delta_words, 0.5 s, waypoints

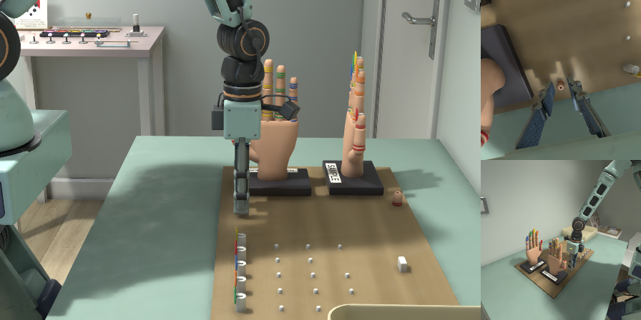R 3 510 1166, -1 100 0, 0 0 -100, 30. Base. Camera 546, 0 35 94, 100 0 0

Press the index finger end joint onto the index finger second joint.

R down 3 tipaway 0 close 30 B500500500
